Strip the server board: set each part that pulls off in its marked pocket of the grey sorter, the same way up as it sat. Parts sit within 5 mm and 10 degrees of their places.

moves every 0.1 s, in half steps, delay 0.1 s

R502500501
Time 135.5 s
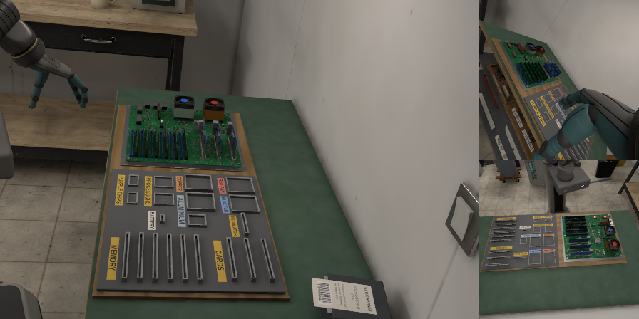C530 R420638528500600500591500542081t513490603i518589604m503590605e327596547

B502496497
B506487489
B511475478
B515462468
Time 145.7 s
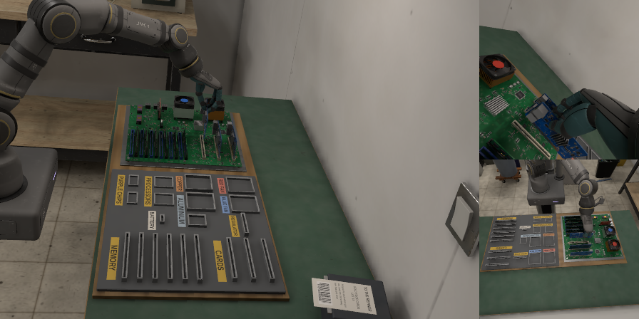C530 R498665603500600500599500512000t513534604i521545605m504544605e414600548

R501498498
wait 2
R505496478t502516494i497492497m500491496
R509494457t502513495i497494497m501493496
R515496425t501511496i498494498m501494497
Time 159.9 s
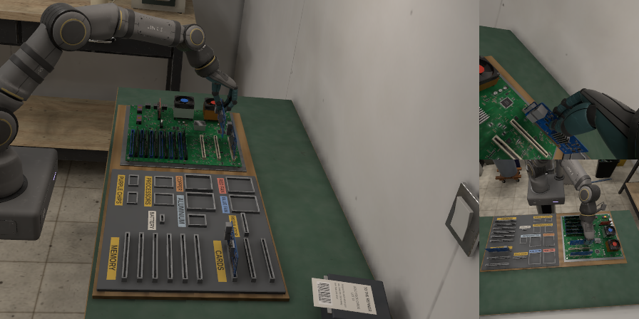C530 R508664602500600500599500512000t513535605i520545605m506545605e418605553

R524498379i498496499
R525498367t501509497
R526500359
R528500358t501508497m500496498
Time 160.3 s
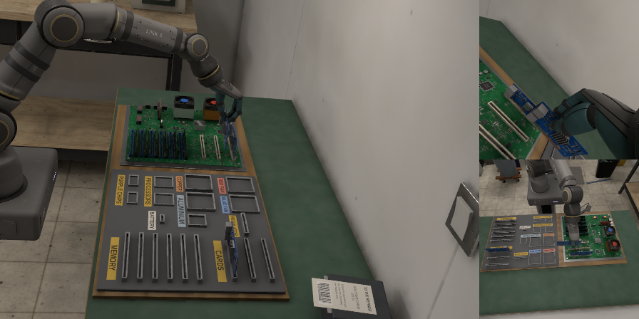C530 R512664585500600500599500512000t513535605i519546605m505545606e417600545

R528500358i500496498
R528500360
R528500358
R528500360
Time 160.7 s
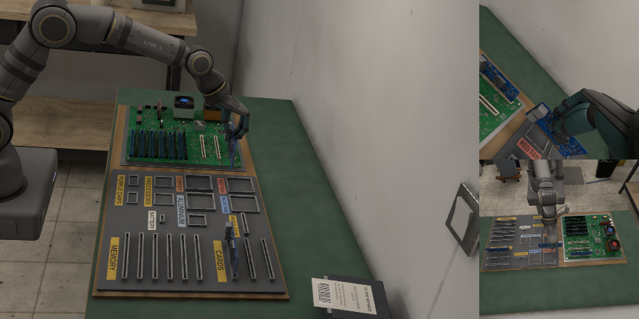C530 R516664561500600500599500512000t513534605i520546605m506545606e417598535

R528502358
R526502359t500508498
R526502359
R528502360
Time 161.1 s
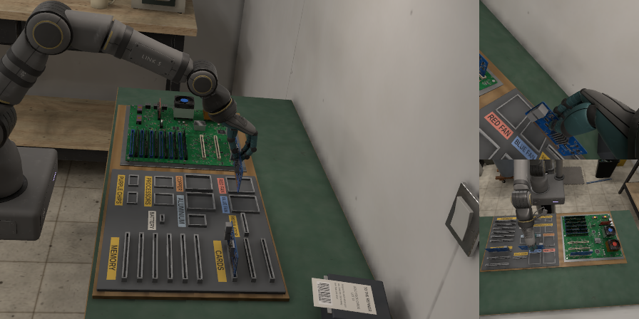C530 R520664539500600500599500512000t513534605i520546605m506545606e419598527

R527512362
R526524364
R526538366
R526546372
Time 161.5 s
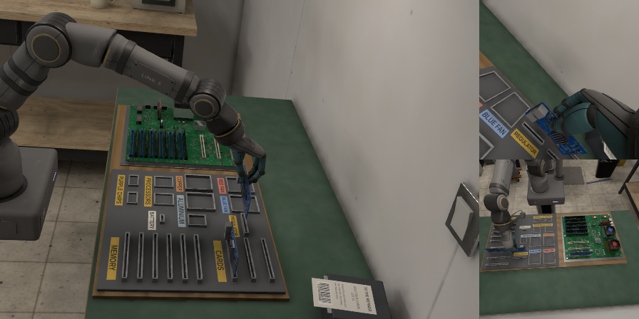C530 R524666516500600500599500512000t513534605i520546605m506545606e423601518

R522548385
R518546403
R514540431
R508532454
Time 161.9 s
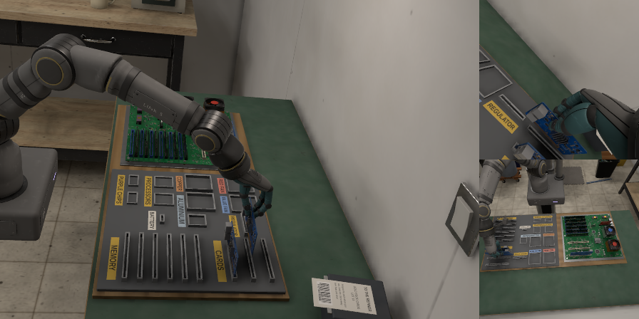C530 R528673496499600500599501512000t513534605i520546605m506545606e428608508

R503520476
R501510490
R501502496
hold
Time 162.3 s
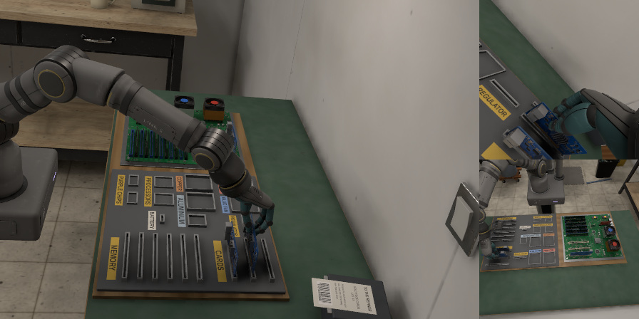C530 R529678491499600500599500512000t513534605i520546605m506545606e430612505

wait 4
R499498502
hold
Rt501508497i499497499
hold
hold
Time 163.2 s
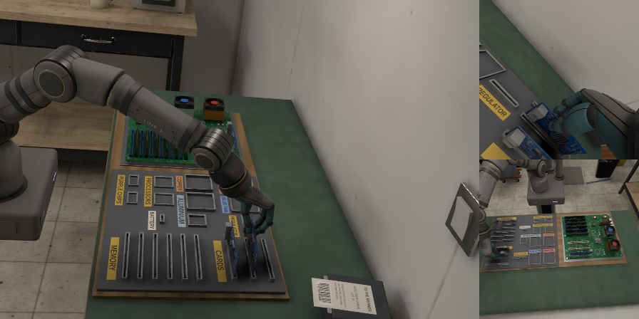C530 R529678491500600500599500512000t513534605i520546605m506545606e430611505

R500504500494498498500
R499510502491498495500
R499512502491498495500
R499512502
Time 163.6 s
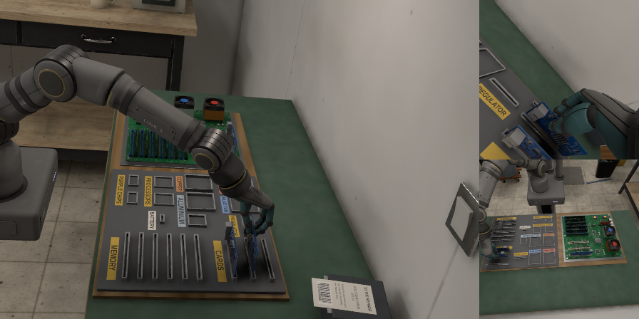C530 R529678490501600498599500512000t513534605i520546605m506545606e430611506

R500510500
R500508500
R500508500
R500506500
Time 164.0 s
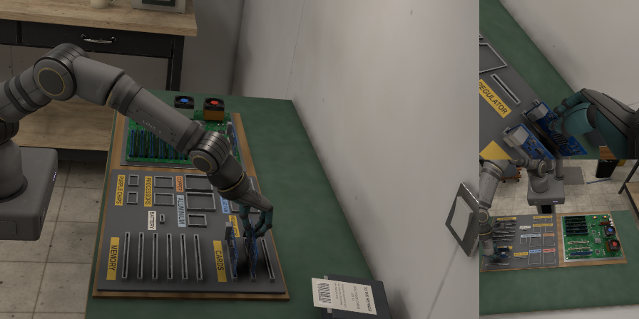C530 R529680491502600495599499513000t513534605i520546605m506545606e430611506

hold
hold
hold
R500502500
R500506500
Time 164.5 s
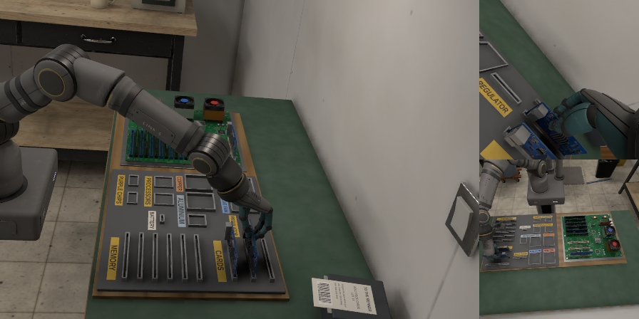C530 R529681491502600495599499513000t513534605i520546605m506546606e430611506

R500508500i500497499m499495497
R500508500t501506498i500498499m499496498
Rt500502500i500499500m500499500
Rt500499500i500501500m500501500
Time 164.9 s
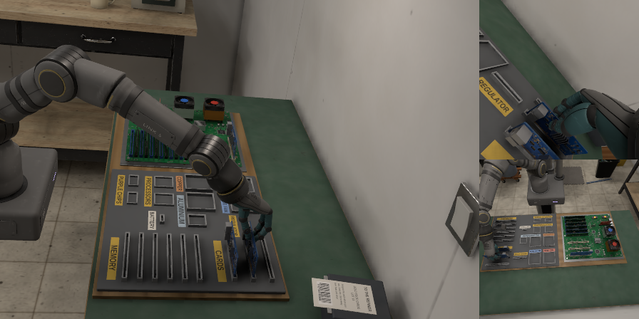C530 R529682491502600495599499513000t513534605i520546605m505545605e430611506

Rt500499500i500502500m501502500
Rt500498500i500502500m500502500
Rt500498500i500503500m500503500
Rt500494500i500505500m500505500
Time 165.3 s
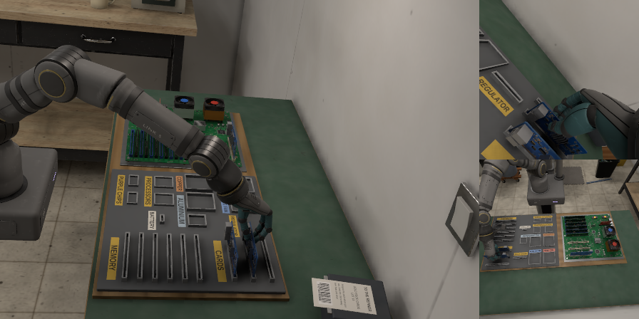C530 R529682491502600495599499513004t513532605i520548605m506548606e430612506

Ri500503500
Rt500497499
hold
hold
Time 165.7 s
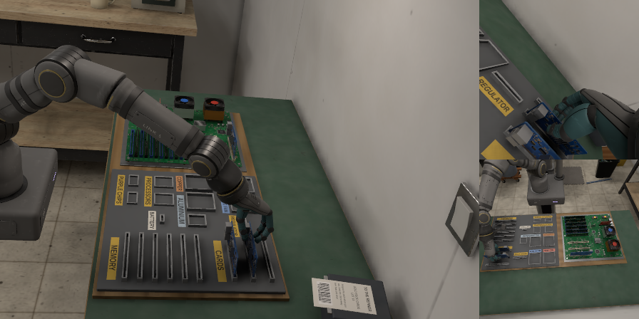C530 R529682491502600495599499513012t513527604i520551605m506552606e430612506

Rm500499499
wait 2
R500480500
R499460508
R497450537
R492454573
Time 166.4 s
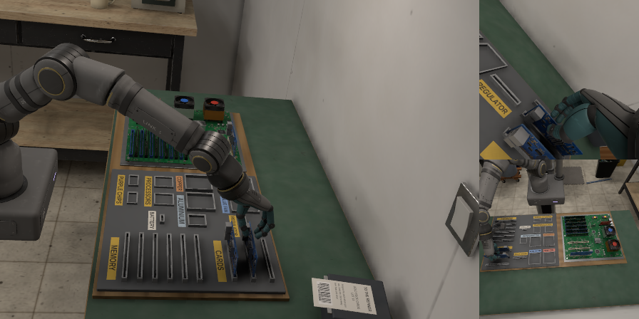C530 R529679491502600495599498513012t513527604i520551605m506551605e430611506

R489468608502500501500
R487482628
R485492640
R484496644501500503500
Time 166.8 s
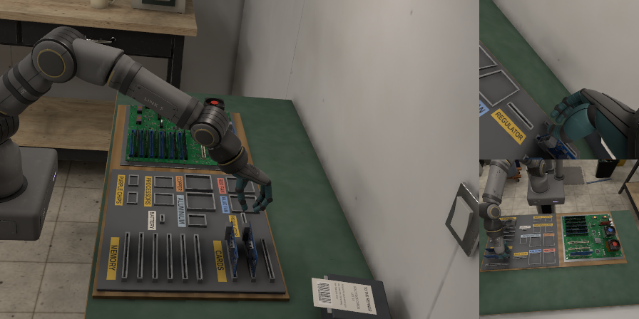C530 R527674508502600496599498513012t513527604i520551605m506551605e427605513

R483496646
R484496644
R484494644502500501500
R484496644
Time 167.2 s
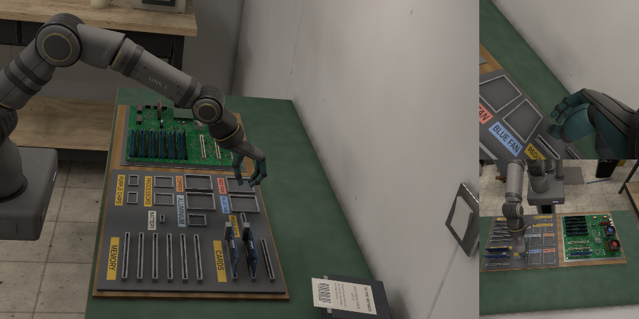C530 R525673532501600497599499513012t513527604i520551605m506551605e425602524

R484494644504500501500
R484496644
R484496644
R484496644502500501500
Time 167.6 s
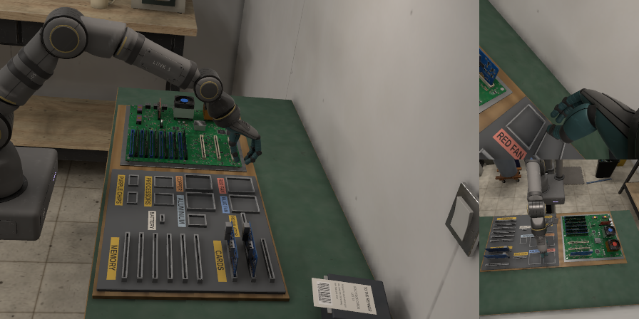C530 R523673556500600498599500513012t513527604i520551605m506551605e423602535

R484496644
R484496644
R484496644502500501500
R484496642
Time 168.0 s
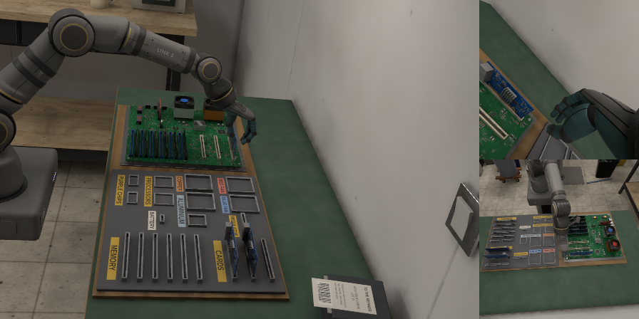C530 R520672580500600499599500512012t513527604i520551605m506551605e423605546

R485498627
R486500609
R490506579503500499500
R494510553
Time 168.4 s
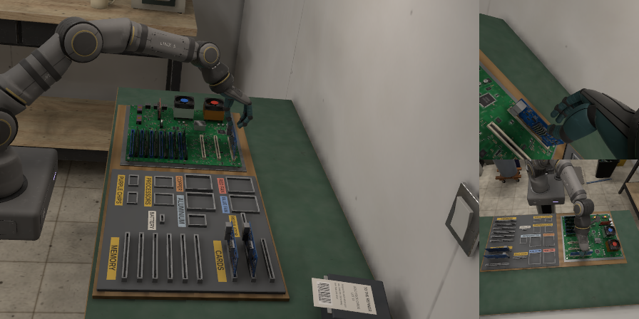C530 R518672601500600499599500512012t513527604i520551605m506551605e425612556

R497510529
hold
hold
hold
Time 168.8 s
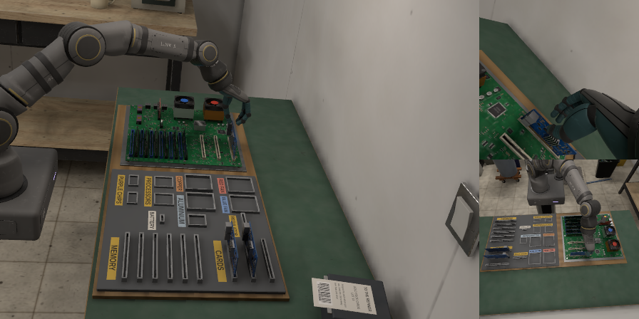C530 R518674606500600500599500512012t513527604i520551605m506551605e425616559

hold
hold
hold
R502498494
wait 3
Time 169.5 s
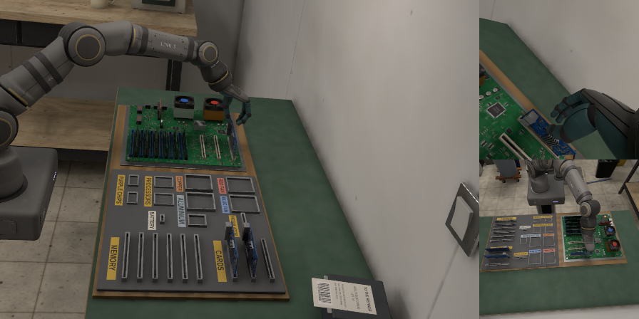C530 R518674606500600500599500512012t513527604i520551605m506551605e425616559

hold
R499510497
R499520497
R501526498
R501528498
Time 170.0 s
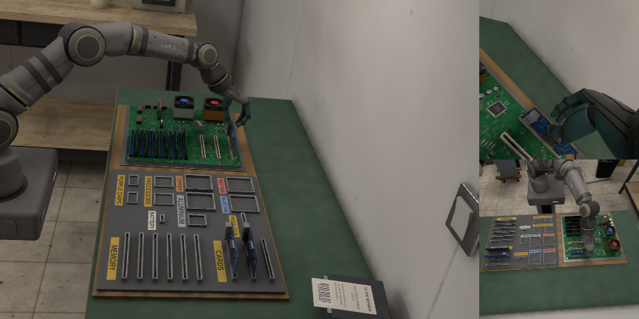C530 R518676606500600500599500512012t513527604i520551605m506551605e425616559

R501526498
R501524498
R501516498
hold
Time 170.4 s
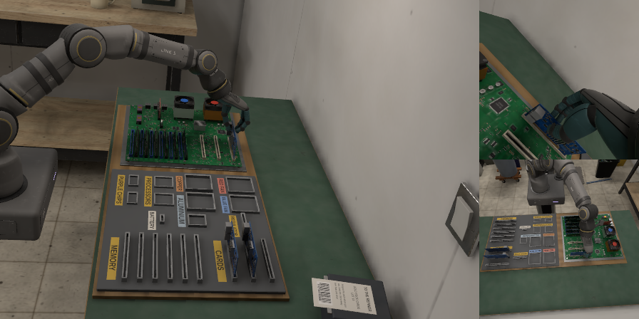C530 R518680606500600500599500512012t513527604i520551605m506551605e426617560

hold
Rt500502500i500498500m500498500
Rt500504500i500495500m500496500
hold
Rt500504500i500495500m500496500
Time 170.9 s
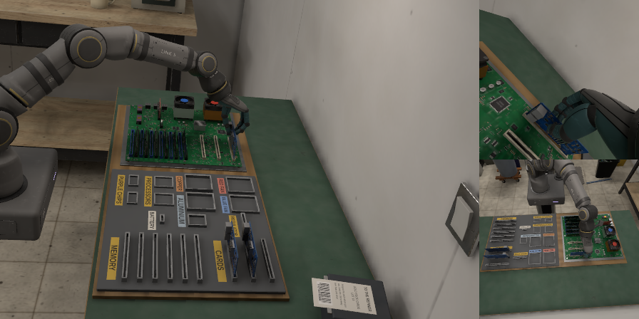C530 R518681606500600500599500512009t513529604i520550605m506550605e426617560

Rt500504500i500495500m500496500
Ri500495500m500496500
Ri499500499m499499500
Rt501507497i498496498m499497498
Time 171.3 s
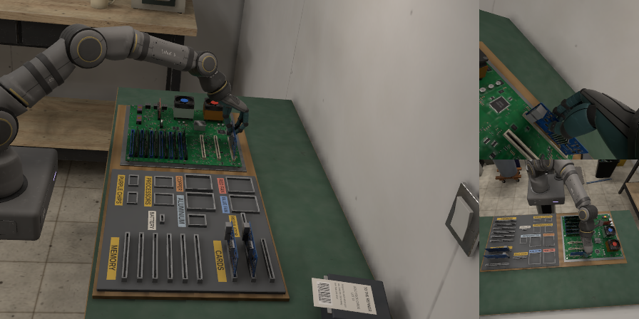C530 R518681606500600500599500512001t513532605i521545606m506546605e426617560

Rt502515494i497492496m499494496
R499496497t502520491i497488496m499490495
R501490498i498489495m499491495
R501484498i498489495
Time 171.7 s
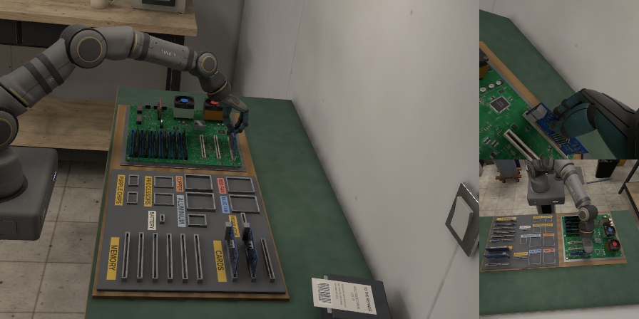C530 R518681606500600500599500512000t513534604i520545605m505545605e426617560

R501478498
R499468497
R497466497
R501476498
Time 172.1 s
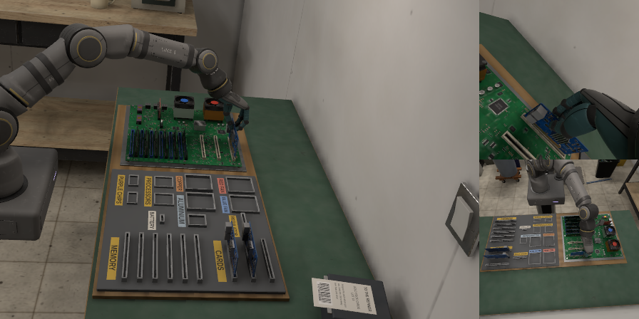C530 R518678606500600500599500512000t513534604i521544605m505545604e426617560

R501486498
hold
hold
hold
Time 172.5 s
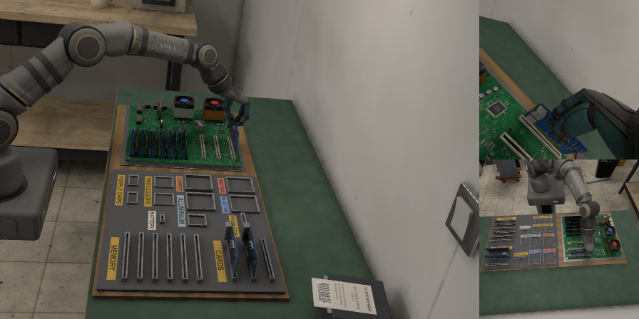C530 R518675606500600500599500512000t513534604i521544605m505545604e425616559

R505496478t502515494i497492497m500493497
R508494456t501512495i498493498m500495498
R516488423t501510496i498494498m500496498
R519486401t501508497i498494498
R524482379i498495498m500496498
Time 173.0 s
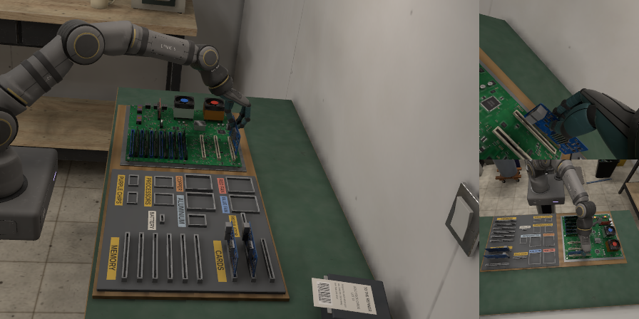C530 R519674600500600500599500513000t512534604i521544606m505545605e425614557

R525482367t500507497i499496498
R525480361499500502500t500507498m500497499
R526480359t500506498
R528480360i499497499
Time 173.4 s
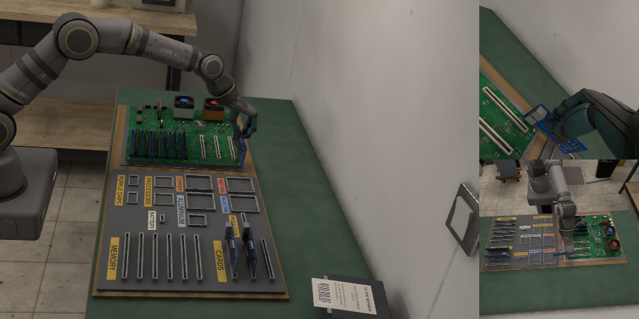C530 R522672580500600500599500512000t512533604i520544605m505545605e425607547

R528482360
R528482360
R526482359
R526480359
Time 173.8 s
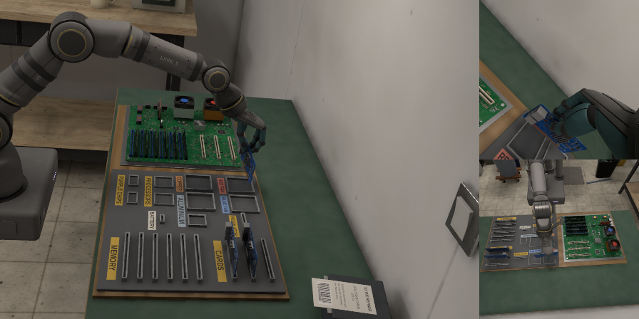C530 R526669560500600500599500513000t512533604i520544605m505545605e426604536

R526480359
R528482360
R527486362
R527502362
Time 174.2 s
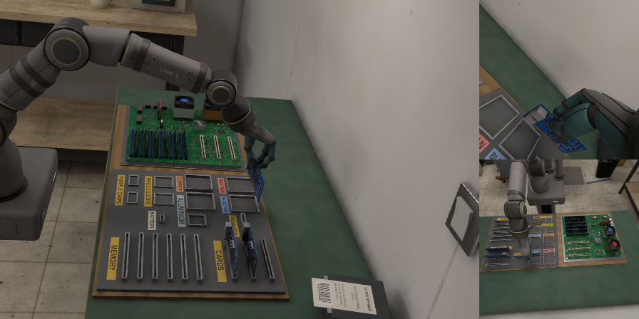C530 R530666537500600500599500512000t512533604i520544605m505545605e428605526

R526520364
R526536366
R525544369
R520546383
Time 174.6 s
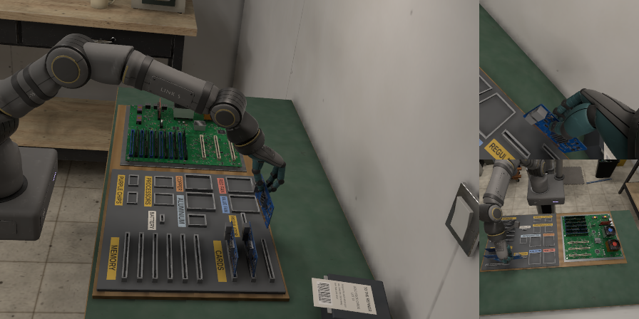C530 R535668512499600500599501513000t512533604i520544605m505545605e432610516

R519542401
R512536428
R509530452
R503520476
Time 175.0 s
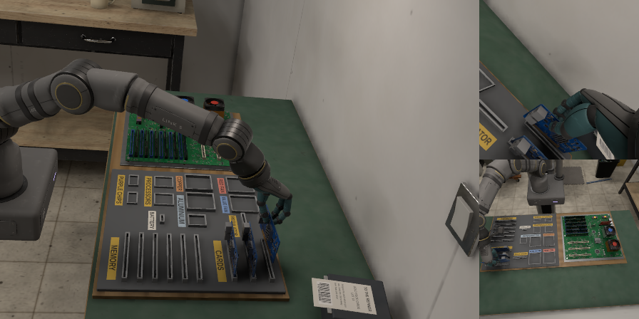C530 R538675495499600500599501512000t512533604i520544605m505545605e437619508

R502510488
hold
hold
hold
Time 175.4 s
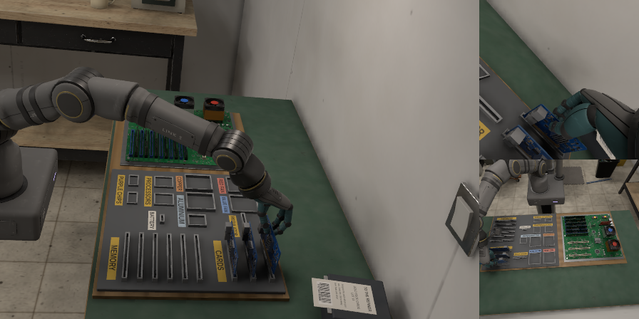C530 R538678491500600500599500512000t512533604i520544605m505545605e438621506

hold
hold
R499498502
hold
R501500504
R499500502
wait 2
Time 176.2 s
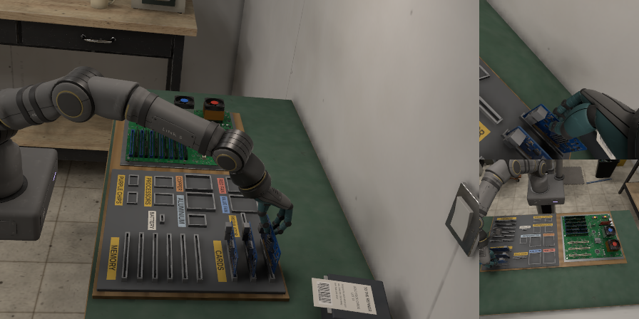C530 R538678492500600500599500512000t512533604i520544605m505545605e438621506

R500498500
R500500500501502498500
R502502501498508493500
R500504500493514489500
R499504502493514489500
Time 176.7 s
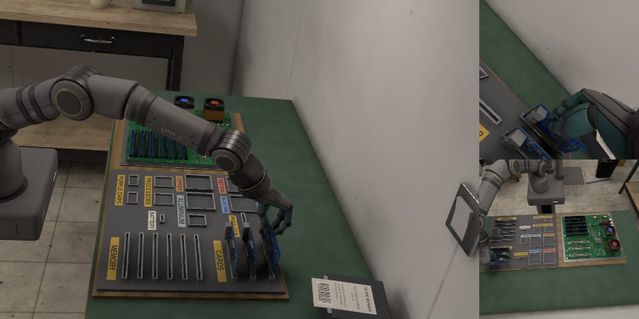C530 R538678492502600499599499510000t512533604i520544605m505545605e437621506

R499504502494510492500
R500506500
R500508500499502497500
R500508500t501506498i500498499m500496497
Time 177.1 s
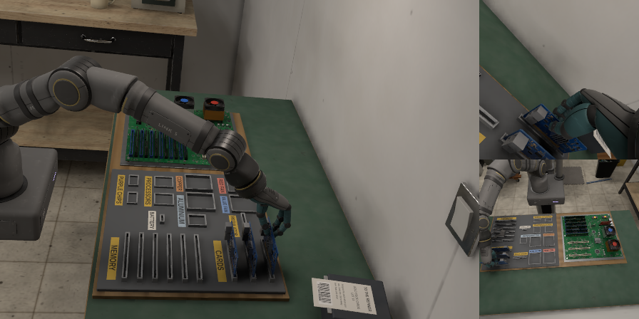C530 R538679492506600496600494505000t512533604i520544605m505545605e436617508

R500508500
R500508500
hold
R500504500
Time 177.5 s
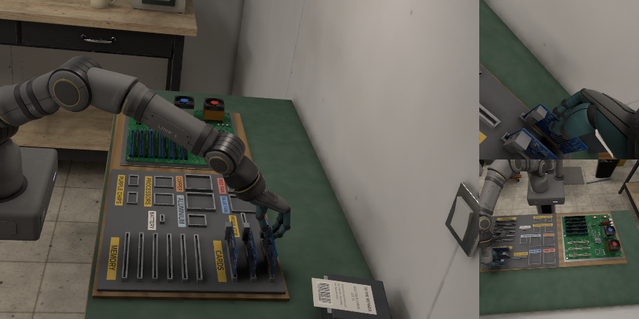C530 R539681492506600496600494505000t512533604i520544605m506545604e436617508

hold
hold
hold
R500502500
R501504498
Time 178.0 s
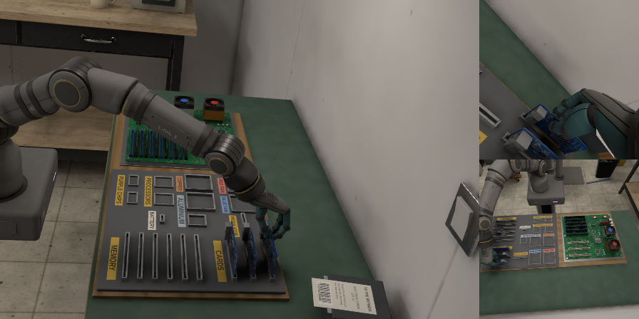C530 R539681492506600496600494505000t512533604i520544605m506545604e436617508

R501506498
R501506498t500504499m499497499
R500504500t500501500i500499500m500499500
Rt500499500i500501500m500501500
